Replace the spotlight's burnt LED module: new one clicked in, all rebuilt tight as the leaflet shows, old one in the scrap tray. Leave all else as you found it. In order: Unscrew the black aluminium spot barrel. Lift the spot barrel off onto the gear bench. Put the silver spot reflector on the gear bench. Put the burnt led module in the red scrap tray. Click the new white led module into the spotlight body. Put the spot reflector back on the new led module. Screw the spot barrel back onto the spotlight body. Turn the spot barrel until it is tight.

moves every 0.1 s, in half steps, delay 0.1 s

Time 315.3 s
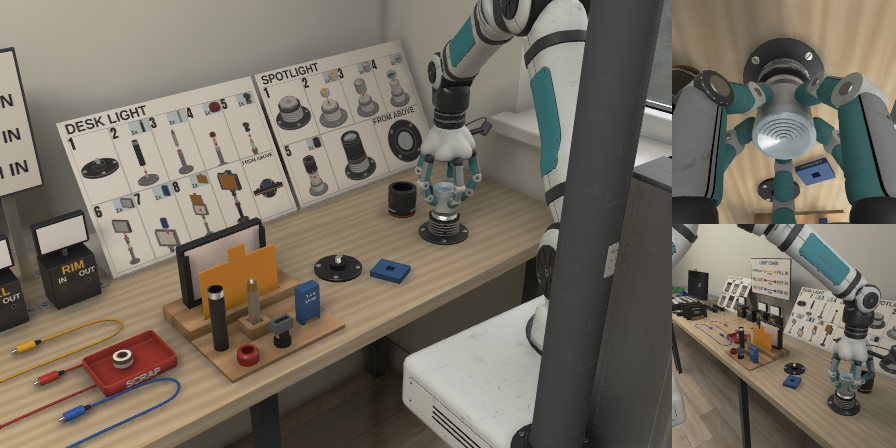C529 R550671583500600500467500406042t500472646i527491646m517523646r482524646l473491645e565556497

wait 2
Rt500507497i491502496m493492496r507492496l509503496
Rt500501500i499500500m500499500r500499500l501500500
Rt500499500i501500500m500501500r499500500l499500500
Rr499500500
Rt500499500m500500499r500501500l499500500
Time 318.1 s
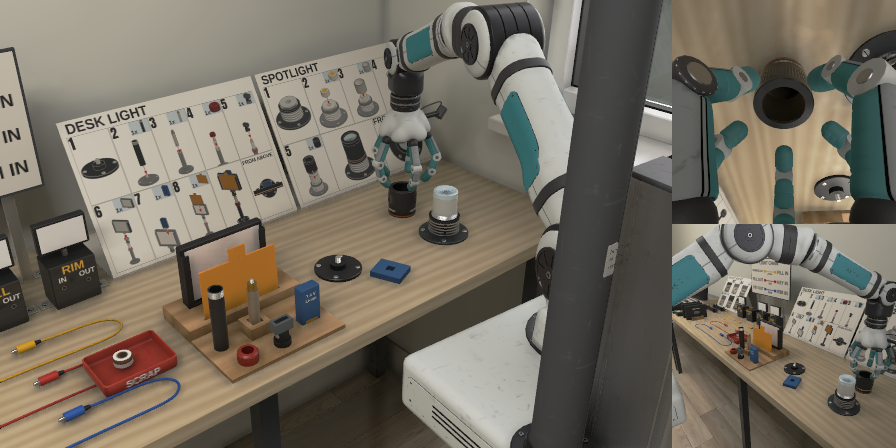C529 R531670607500600500468500405071t500456646i541486646m526535646r474535646l459487647e556576513

R500508498
R500518498
R502530498
R502536498
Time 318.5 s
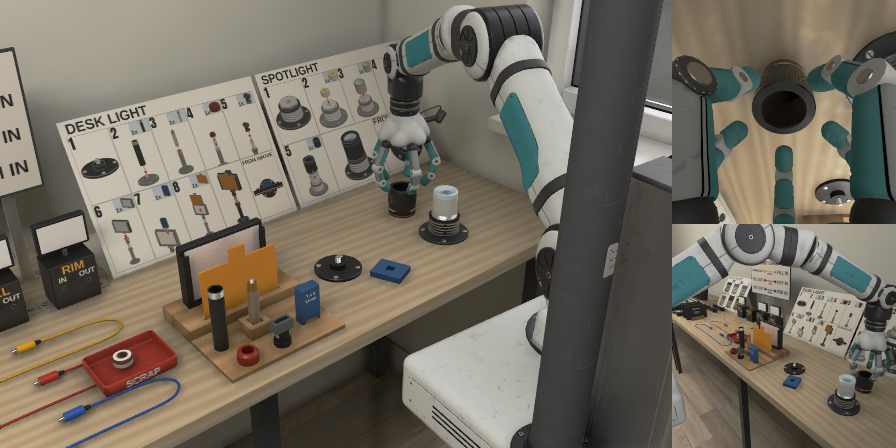C529 R530673607500600500468500405071t500456646i541486646m526535646r474535646l459487647e556576514

R502530498
R500520500
R502510500
R502502498
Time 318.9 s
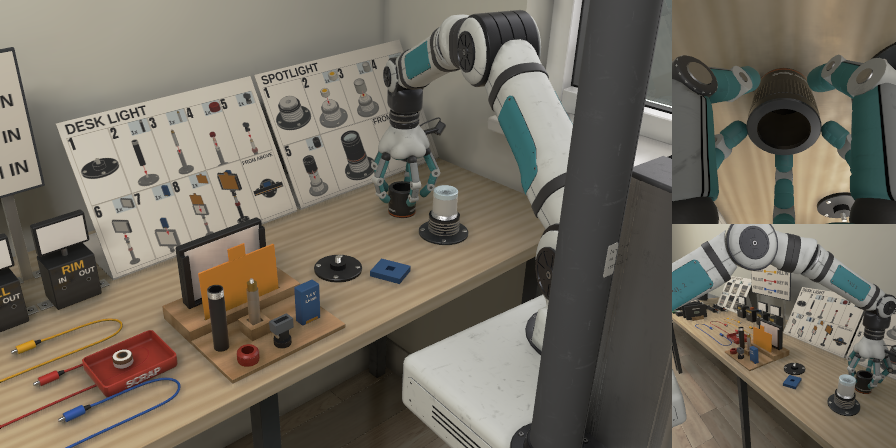C529 R530680607500600500468500405071t500456646i541486646m526535646r474535646l459487647e556579515

hold
hold
Rt500501500i499500500m499499500r501499500l502500500
Rt500505500i496501500m497497500r503496500l505502500
Rt500508500i493503500m495494500r505493500l508503500
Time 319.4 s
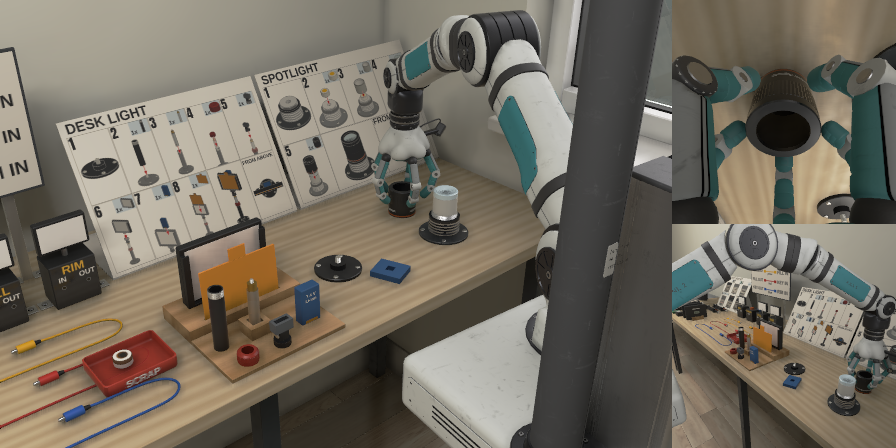C529 R531680606500600500468500405070t500457646i541486646m525535646r475535646l460487647e556579515

Rt500510500i491503500m494492500r506492500l505502500
Rt500505500i496501500m498497500r503496500l505501500
Rt500499500r499500500l500499500
Rt500509497i488504496m493490496r508489495l514504495
Rt500519492i476508489m485479489r516478488l525508488
